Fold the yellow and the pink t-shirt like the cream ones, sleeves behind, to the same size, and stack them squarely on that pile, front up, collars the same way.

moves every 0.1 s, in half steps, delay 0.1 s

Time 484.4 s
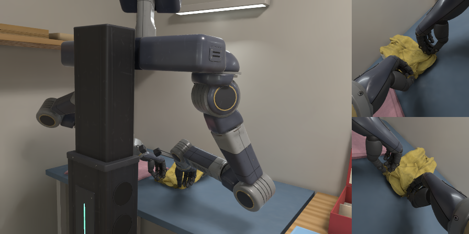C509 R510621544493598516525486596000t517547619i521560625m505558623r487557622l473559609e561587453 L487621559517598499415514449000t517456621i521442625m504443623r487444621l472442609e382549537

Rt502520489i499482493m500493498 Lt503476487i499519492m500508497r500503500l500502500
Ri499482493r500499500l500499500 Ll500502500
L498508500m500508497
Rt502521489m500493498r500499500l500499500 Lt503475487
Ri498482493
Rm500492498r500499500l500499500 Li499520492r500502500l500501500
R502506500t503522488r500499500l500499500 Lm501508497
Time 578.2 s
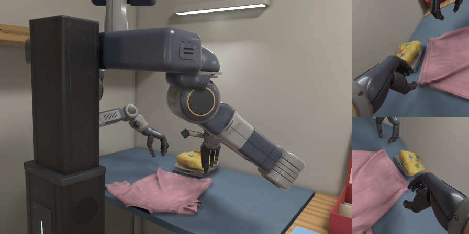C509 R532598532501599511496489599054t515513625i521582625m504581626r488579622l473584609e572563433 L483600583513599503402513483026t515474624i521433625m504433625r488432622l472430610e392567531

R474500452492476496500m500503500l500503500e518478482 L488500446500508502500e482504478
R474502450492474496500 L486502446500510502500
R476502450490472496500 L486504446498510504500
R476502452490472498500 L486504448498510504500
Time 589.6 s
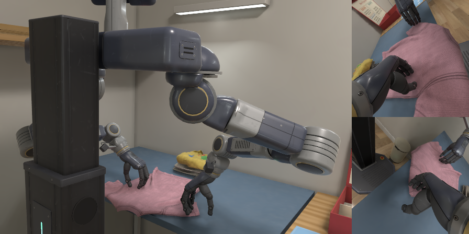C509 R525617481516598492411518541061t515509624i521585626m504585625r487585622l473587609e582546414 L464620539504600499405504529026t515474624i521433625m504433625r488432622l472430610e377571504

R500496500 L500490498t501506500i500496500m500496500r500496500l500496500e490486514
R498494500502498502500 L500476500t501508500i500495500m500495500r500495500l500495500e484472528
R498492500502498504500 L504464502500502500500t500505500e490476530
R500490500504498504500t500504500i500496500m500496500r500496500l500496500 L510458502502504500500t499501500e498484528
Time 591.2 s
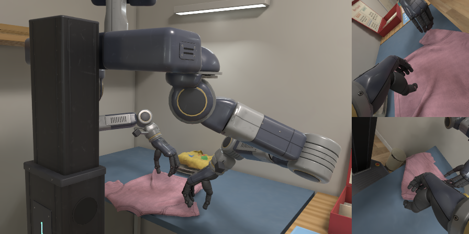C509 R524614486501600502405500532036t515521624i521572625m504572625r487573622l473575609e580550411 L498607544498600503409498542036t515479624i521428625m504428625r488427622l472425610e402564540

R498500510504496506500 L574496506504506500500
R498502510504496506500 L570496506502506502500
R496502510504496506500 L568498506502504502500
R496502508504494506500 L564498508504504500500
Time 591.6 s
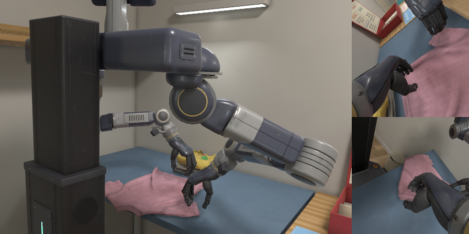C509 R523615489496600505405495529036t515521624i521572625m504572625r487573622l473575609e579552412 L514606546497600504411495546036t515479624i521428625m504428625r488427622l472425610e418560548

R496502506504494506500 L560502510504506500500
R498502504504496506500 L554508512504508502500
R498504504504498504500 L552516512504506502500
R498506502502498502500 L548524512504506502500e558486504
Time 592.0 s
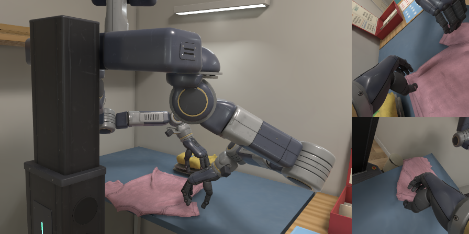C509 R523615491492599508404490526036t515521624i521572625m504572625r487573622l473575609e578555412 L527609549495600507414492550036t515479624i521428625m504428625r488427622l472425610e432558550

R496510500 L542524512504506502500
R496512500 L534522510504504502500
R496510500 L524516506
R498506500e502498504 L516510504502502500500
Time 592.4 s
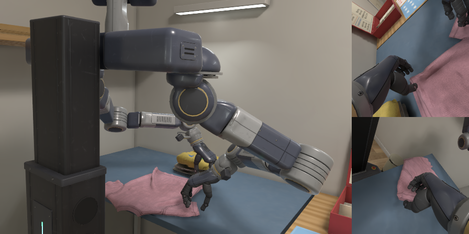C509 R522618491491599508404489525036t515521624i521572625m504572625r487573622l473575609e577556412 L536614551494599509416490553036t515479624i521428625m504428625r488427622l472425610e442556550

L506504502
R498500498 L500500500
R498500498
hold
hold
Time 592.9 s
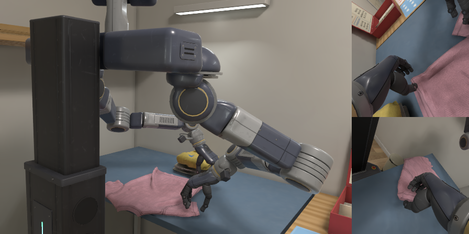C509 R522618491491599508404490525036t515521624i521572625m504572625r487573622l473575609e577556413 L537614552494599510416489553036t515479624i521428625m504428625r488427622l472425610e444556550

hold
hold
L498498500
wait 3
R500500498 L498506500
R500502498 L498512500
R500504498 L498514500
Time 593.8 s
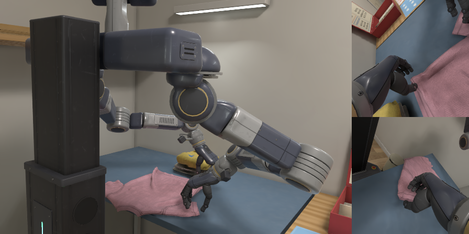C509 R523618491491599508404490525036t515521624i521572625m504572625r487573622l473575609e577556413 L537616552494599510416489553036t515479624i521428625m504428625r488427622l472425610e444556550

R500504500 L496514502
R500502500 L496514502
R500502498 L498512500500502498500
L498506498
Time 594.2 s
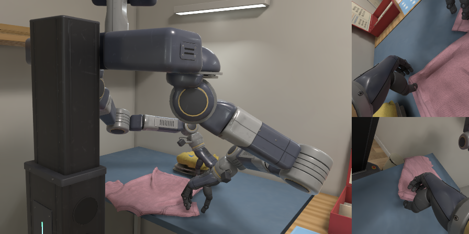C509 R523619491491599508404490525036t515521624i521572625m504572625r487573622l473575609e577556412 L536619552494599510416490554036t515479624i521428625m504428625r488427622l472425610e444558549

L498502498502500500500
hold
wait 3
R498500500 L498500500
R498502500 L498502500
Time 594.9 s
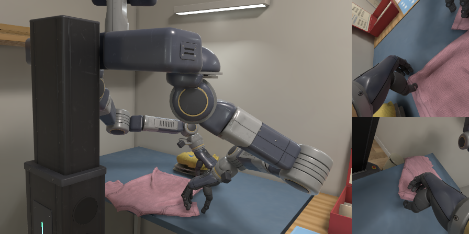C509 R523619491491599508404490525036t515521624i521572625m504572625r487573622l473575609e577556412 L536619552494599511416489554036t515479624i521428625m504428625r488427622l472425610e444558549

R498504500 L498504500
R498506500 L498504498
R498504498 L498502498
R498506498 L498504500
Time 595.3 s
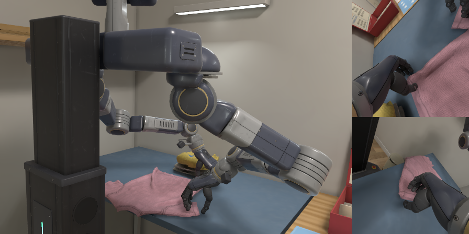C509 R523620491491599508404490525036t515521624i521572625m504572625r487573622l473575609e577557413 L536620552494599511416489554035t515479624i521428625m504428625r488427622l472425610e444558548

hold
R498504500 L498506500
hold
Rt501503500i500498500m500499500r500498500l500498500 L496506500r500503500l500502500
R498504500t501505500 L494504502t500495499i500501500m500501499r500506500l500506500
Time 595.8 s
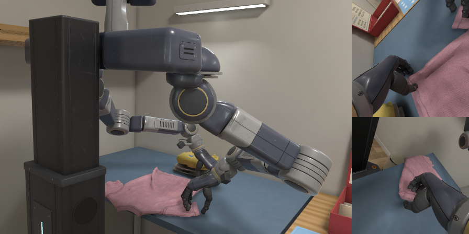C509 R523620491492599508404490525037t514521624i521572625m504572625r487573622l473575609e577557413 L536620552495599510416490554035t515479624i521429625m504428625r488427622l472425610e444558548

R496504500t502513498i500494499m500497500r500496500l500496500 L492504502t501489498i500504499m500503499
R494504500t502524494i499489498m500494499r500495500l500495500 L492506504t502481495i499509498m500505498
R492502500t502525492i499487497m500493498r500494500l500494500 L490504504t502482495i499510498m500505499r500502500
Rt502522492i500487497m500491498r500494500l500494500 L490502504t502478492i499513497m500507498r500502500l501502500
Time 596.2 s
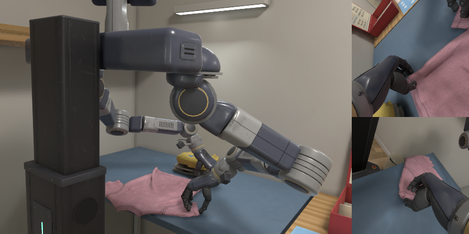C509 R522621491491599508404490525013t516537621i521564624m504567624r487568622l473570609e577557413 L536621553494599510416490554017t516465621i521434624m504432624r488433622l472431610e443559548

R494500500i500490497m500493498r500494500l500495500 L492500502500500500500t502479491i500513496m500508498r500503500l501503500
R494502500t501506498i500493498m500495499r500495500l500495500 L494500502i500511497m500508499r500504500l500504500
R494504500t500503500m500496500r500495500l500495500 L494502502i500511497m500506499r500504500l500504500
R496504500t500502501i500494499l500496500 L492506502t501487495i500512497m500504500r500504500l500504500
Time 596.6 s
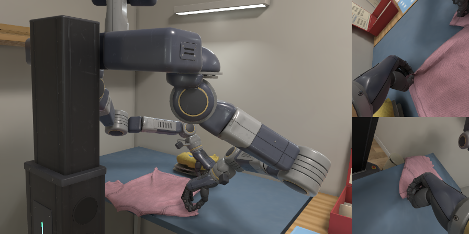C509 R521621491491599508404490525000t517550617i521557623m504559622r487561622l472564609e576558413 L534621554494599510416490554000t517453618i521439623m504440622r488437622l472435610e442559548

R496504502i500494499r500497500l500497500 L492508504i499513497m500504500r500504500l500504500
R494506502t501503500i500493499m500498500r500497500l500497500 L490508504t501488495l500503500
Rt501505499i499493498m500497500r500497500l500497500 L490510504t501487494i499515496m500505499r500504500l500503500
R496506500r500497500l500497500 L490510506l500503500
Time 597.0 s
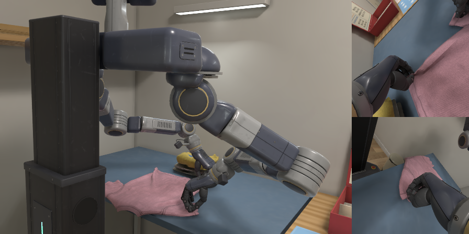C509 R521621492491599508404489525000t515548619i521555623m504556623r487557622l472559609e576558414 L534621554495599510416491554000t517453619i520440624m504442623r488441622l472439610e442559548

R494504500t502510496i499491497m500496500r500497500l500497500 L488508508t502483492i500516494m501506498r500503500l500503500
R494504502t504517491i499486495m501494498 Lt502480490i500518493m501506498r500502500
R494504502t504518490i500485494r500498500l500498500 L490508506i499519493m501506498r500502500l500502500
R496504500t504518490i500484493m500494497r500498500 L490508504t502479489m500506498
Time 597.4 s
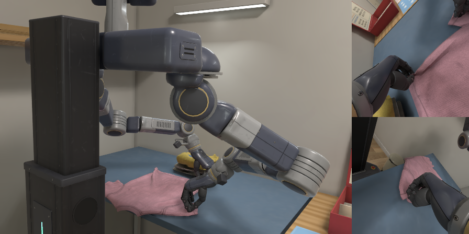C509 R520621492491599508404489525000t515550619i520555624m504553623r487554622l472556610e576558414 L533621555495599510416491554000t518453620i522440625m504444624r488444622l472442610e441559548

Rl500498500 Li498520492m500507497r500502500l500502500
Rt504517490i497484493r500498500 L494508502t502478488i499521492
Rt504517491m501494498l500498500 L496506502i500521492
L496506504r500501500l500501500
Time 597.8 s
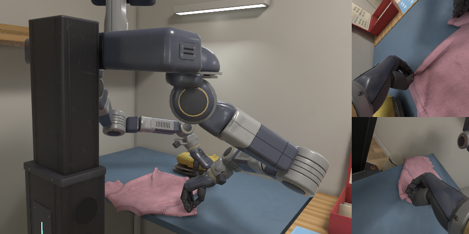C509 R519621492491599508404489525000t514553618i522554624m503552623r487552622l472554610e576558414 L532620555495599510416491554000t516453620i519440625m504445624r488446622l472444610e440559548

Ri499483493 Li501522492m501507497
R500504500r500499500 Lt503477488
Rt505518490 Lr500501500l500501500
Ri502480492m501493497l500499500 Lt502477487m500508497
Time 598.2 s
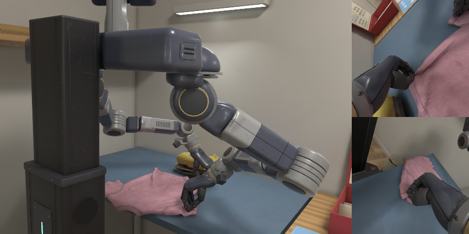C509 R519621492491599508404489525000t514552619i518557625m504552623r487551622l472553610e576558414 L532620556495599510416490553000t518452621i523440626m504445624r488448622l472446610e440559549

Lt502477487i497522491r500502500l500502500
Lt502476487
Rt505519489r500499500 Lm501507497
Rt505520489 Li494522491
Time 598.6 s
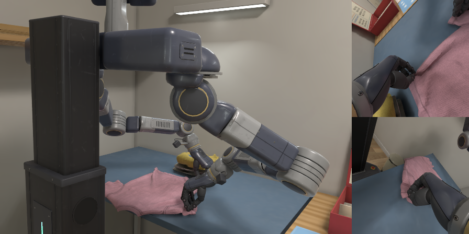C509 R519621492491599508404489525000t514551619i517557625m505552624r487550622l472552610e576558414 L532620556495599510416490553000t519452621i526441626m504449623r488449622l472447610e440559549

Lt501476486r500501500l501501500
Lm500506497
Rm500493497l501499500
Ri503479491 Li493522490
Lr500501500
R500502498r500499500 L496506498t501475486i493523490l500501500
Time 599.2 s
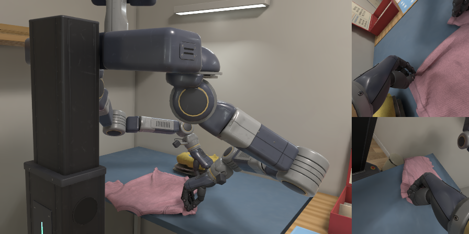C509 R519621492491599508404489525000t514552619i516557625m504551624r487550622l473551610e576558414 L532620555495599510416490554000t518452621i525441626m504449623r488450622l473448610e440559549

R498496500500500498500 L498502500
R496488502500502496500 L498498500500500500500
R496480502498502494500 L496496498
R494478500498502494500 L496494496498500500500m501506497
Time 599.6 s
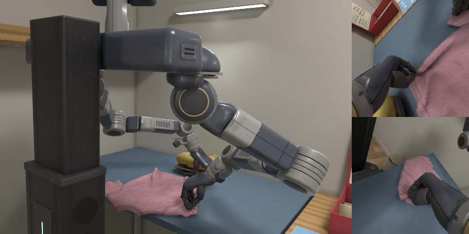C509 R519618492494600507404492526000t514552619i516557626m504551624r487549622l473551610e577556415 L532620555495599510416490554000t519451621i529442626m504449623r488451622l473449610e440559549

R492478500498502494500t505520488 L498494498498500498500
R494480500 L500494500
R496488500500502498500
Rr500502500l500502500
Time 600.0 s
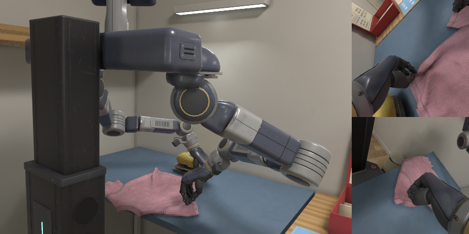C509 R518615493497600507404495528000t514552619i517557626m504551624r487549622l473551610e579554417 L532619555496600509416492554000t520451621i529442626m504449623r488451622l473449610e440559549

R500500498 L498498498
Rt505518489i503479491
Rt504510494i503484494m501496498
Rt503504497i503488496m500497499
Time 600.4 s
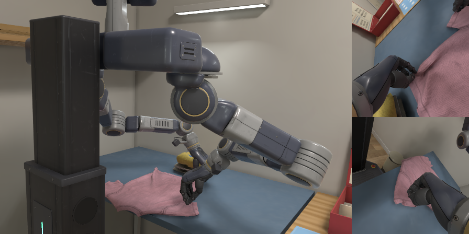C509 R518615492497600507404495528000t515552619i519557626m504551624r487551622l473553610e579554416 L532619555496600509416492554000t520451621i529442626m504449623r488451622l473449610e440559549

Rt502497499i503494498m500503500r500505500l499505501
R500500500500498500500t500479503i502510501m500512501r499517501l498513501
R500500500500496500500t499465504i501525502m499524503r500522501l499523500
R500500500500496500500t499465504i501522502m500519502r500522500l500518500
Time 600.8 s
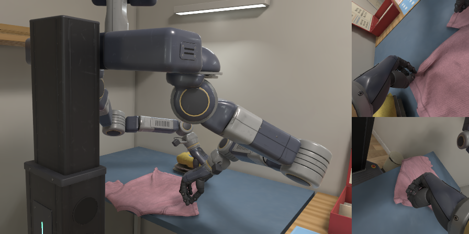C509 R519615493497600507404495526027t514527622i522571627m503567626r487569623l471570610e579554417 L532619555496600509416492554000t520451621i529442626m504449623r488451622l473449610e440559549

R500500500500496500500t500479502i500515500m500515501r501513499
Rm501508499r500507499l501508499
R502500498498498500500i499502499r500503499
R502500498498496500500t500500501i499500499
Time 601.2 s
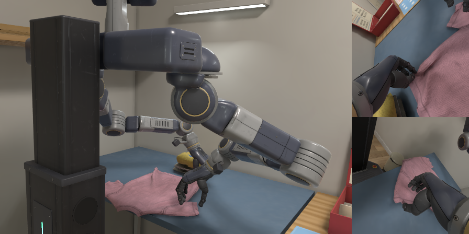C509 R519615493496600506403495524051t515513623i522580627m504578625r487578622l472580610e579554418 L532619555496600509416492554000t520451621i529442626m504449623r488451622l473449610e440559549

R500500500500496500500t500501500
R500500500t500501500
R502500500500498500500
R502500500500496500500t500501501i500499500
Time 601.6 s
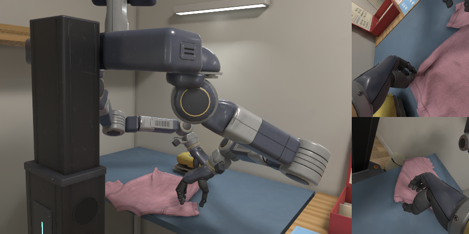C509 R520615493496600505403495522050t515514624i521579626m504579625r487579621l472581609e579554418 L532619555496600509416492554000t520451621i529442626m504449623r488451622l473449610e440559549

R500500500500496500500
R500500500498496500500i500499499
hold
R502500498500498500500
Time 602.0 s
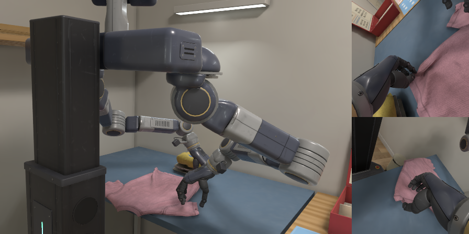C509 R520615493496600504402495519048t515515625i521578625m504579625r487579621l472581609e579554420 L532619555496600509416492554000t520451621i529442626m504449623r488451622l473449610e440559549

R502504498500498500500
R498508498
R498510498
R498512500
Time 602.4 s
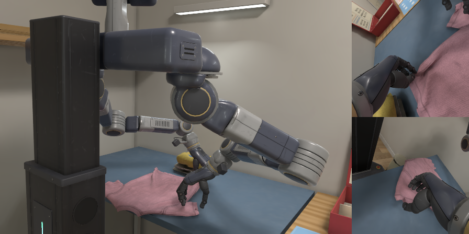C509 R520617493496600504402495518049t515515625i521578625m504579625r487579621l472581609e578555420 L532619555496600509416492554000t520451621i529442626m504449623r488451622l473449610e440559549

R498512500
R498510498
R500506498
hold
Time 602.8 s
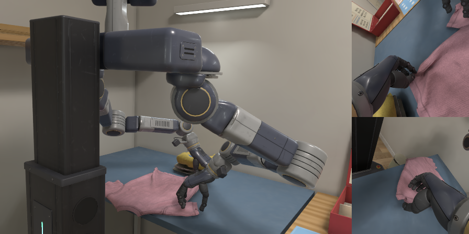C509 R520619493495600504402495518049t515515625i521578625m504579625r487579621l472581609e578556420 L532619555496600509416492554000t520451621i529442626m504449623r488451622l473449610e440559549

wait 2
R498502500
R498504500
R498504498
R498504498
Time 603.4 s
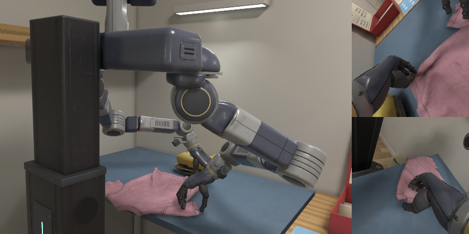C509 R520620493496600504402495518049t515515625i521578625m504579625r487579621l472581609e578556420 L532619555496600509416492554000t520451621i529442626m504449623r488451622l473449610e440559549

R498504498
hold
hold
R498504500
hold
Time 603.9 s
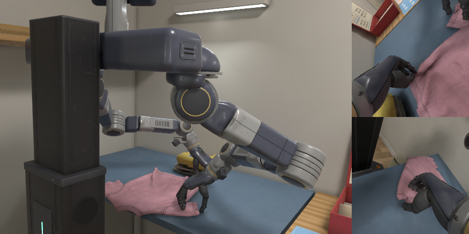C509 R520620493496600504402495519049t515515625i521578625m504579625r487579621l472581609e577556420 L532619555496600509416492554000t520451621i529442626m504449623r488451622l473449610e440559549

Rt501501499
hold
Rt500503500i500498500m500498500r500498500l500498500
Rt500504500m500499500r500494500l500494500
R496504498t500511500i500495500m500497500
R494504498t501521497i500490499m500495499r500495500
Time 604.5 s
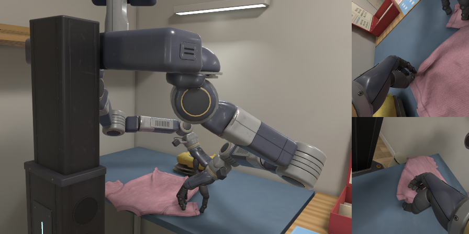C509 R520621493496600504402496519046t515516624i521576625m504577625r487575622l472576609e577556420 L532619555496600509416492554000t520451621i529442626m504449623r488451622l473449610e440559549

R492504498t502527494i500488498m500493498l500498500
R492504500t502524493i500487497m500492498r500496500l500496500
R494500500t501508498i500493499m500494500r500494500l500493500
R496500498t499498502r500493500l500493500
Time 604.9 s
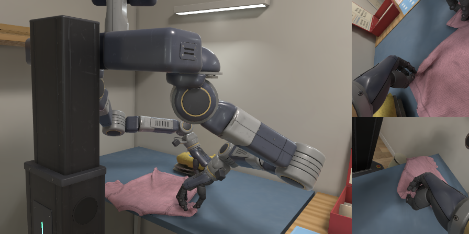C509 R519621493496600504402495518008t517543618i521563623m504568623r487570622l472572609e577557421 L532619555496600509416492554000t520451621i529442626m504449623r488451622l473449610e440559549

R496502498t499494503i500500501m500498501r500494500l500494500
R496504500t499494503m500498501r500495500l501495500
R496506500i500501501
R496506500r500497500
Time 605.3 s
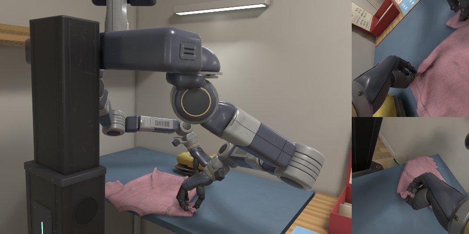C509 R518621494495600504402494519011t516537622i521561623m504565624r487563622l473565609e577557421 L532619555496600509416492554000t520451621i529442626m504449623r488451622l473449610e440559549

R496506498t500499501i500500501m500499501l500498500
R496504498t500504499i500498500m500498500r500498500
R494504500t500506499i500497500m500497500l500498500
Rt501513496i500494499m500496499r500498500l500498500
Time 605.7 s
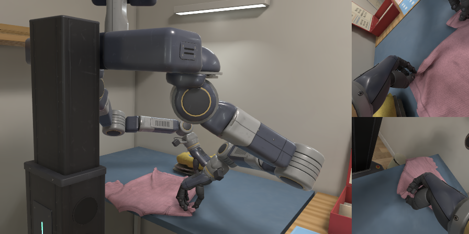C509 R518621494495600504402495519007t516539622i521559623m504562624r487561622l473563609e577558421 L532619555496600509416492554000t520451621i529442626m504449623r488451622l473449610e440559549

R496504498t501512495i500494498m500496499r500498500l500498500
R496504498t502514494i500492498m500495499r500497500l500498500
Rt502514494i499491497m500495499l500498500
R496504500t503521490i499488496m500494498
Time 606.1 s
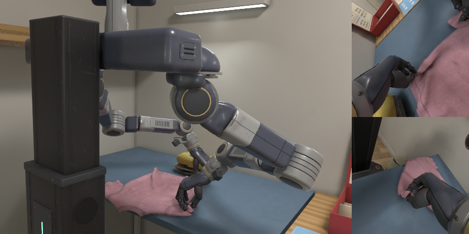C509 R517621494495600504402494519001t516542621i521557623m504559624r487558622l473560609e577558421 L532619555496600509416492554000t520451621i529442626m504449623r488451622l473449610e440559549

R496506500t503523489i499486495m500493498r500498500l500498500
R496506500t504524488l500498500
R496506500t504525487i499485494m501493497r500498500l500498500
R496506498i499484494m501493497r500498500l500498500
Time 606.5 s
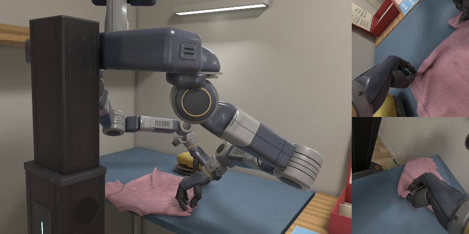C509 R516621494495600504402494519000t516543621i520557624m504557624r487556622l472558609e577558422 L532619555496600509416492554000t520451621i529442626m504449623r488451622l473449610e440559549

R498504498l500498500
Rt504526486i500483493m500493497
Ri500482493m500492497r500499500
R498506500r500499500l500499500
hold
Rt504527486m501492497r500498500l500499500
Ri501482493l500499500
Rt504528486
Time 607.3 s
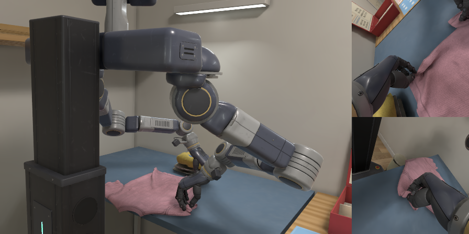C509 R516621494495600505402494519000t515543622i520557625m504556624r487552622l472555609e577558422 L532619555496600509416492554000t520451621i529442626m504449623r488451622l473449610e440559549

R500506498i499481492m501492496l500499500
Rm501492496r500499500l500499500
Ri497481492m501491496l500498500
hold
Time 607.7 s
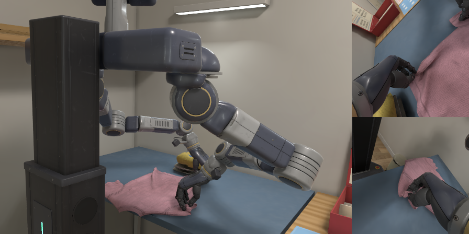C509 R516621494495600504402494518000t513547621i518557625m504556625r487552622l472554609e577558422 L532619555496600509416492554000t520451621i529442626m504449623r488451622l473449610e440559549

hold
Rt504524486m500490495r500499500
Rm500489495
Ri492487494
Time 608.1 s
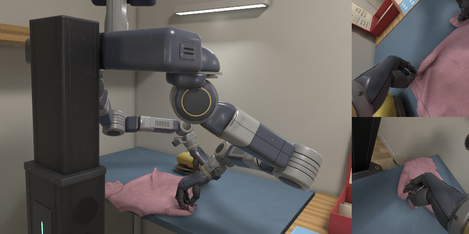C509 R516621494495600505402494519000t515548620i528551624m504556625r487551622l472552609e577558422 L532619555496600509416492554000t520451621i529442626m504449623r488451622l473449610e440559549

Rr500499500
hold
Ri495485493
hold
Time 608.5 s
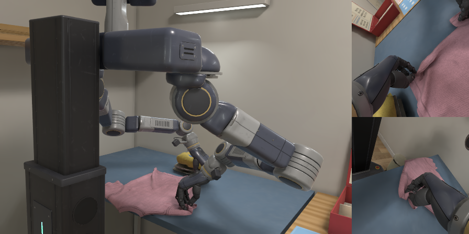C509 R516621494495600505402494518000t511549620i519553625m503557625r487550622l472552609e577558422 L532619555496600509416492554000t520451621i529442626m504449623r488451622l473449610e440559549

Rt507523487i498483492
hold
hold
Rl500499500
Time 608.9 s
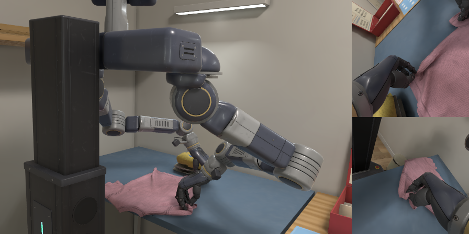C509 R516621494495600505402494519000t511549620i521553625m503558626r487550622l472552609e577558422 L532619555496600509416492554000t520451621i529442626m504449623r488451622l473449610e440559549

R500504498
R498490498 L500498498
R496474500 L500496498
R492466502500502498500 L498494498
R490468504498504496500 L498494500
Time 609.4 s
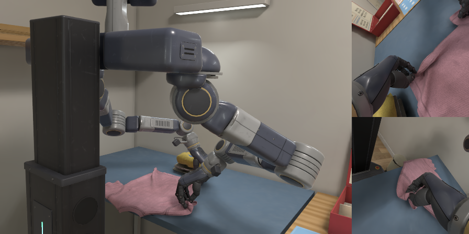C509 R515616494496600504402495519000t512549620i521553625m503558626r487550622l472551609e578556422 L532618555496600509416492554000t520451621i529442626m504449623r488451622l473449610e440559549

R486472506498506496500 L498496500
R484474508498506496500 L498496498
R480474510498506496500 L498496498
R478476512498508494500e506480534 L498496498
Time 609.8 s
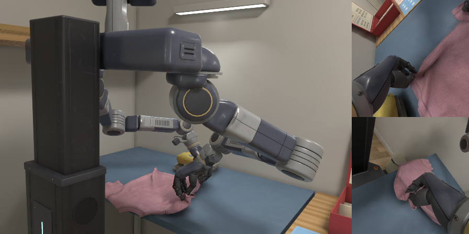C509 R512610496499600503403499524000t512549620i521553625m503558626r487550622l472551609e579553427 L532618555496600509416492554000t520451621i529442626m504449623r488451622l473449610e439559549

R474480514498510492500 L498496498
R472482514496510494500 L496498500500500498500
R470482514496510494500 L494496502498500496500
R470484516498512492500 L494492502496498496500
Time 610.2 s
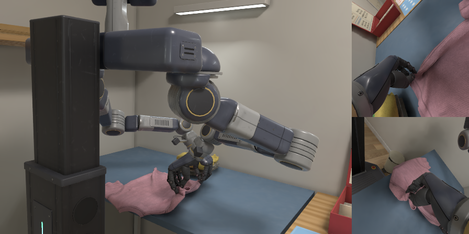C509 R506606499505600500405505531000t512549620i521553625m503558626r487550622l472551609e579550436 L531617556497600508416493554000t520451621i529442626m504449623r488451622l473449610e438559549

R468486518498512490500 L492488502496498494500
R466488518496512490500 L490490504496500492500
R464492518496512492500e486484558 L488492506494498492500
R466494518496512492500 L488492506494498490500
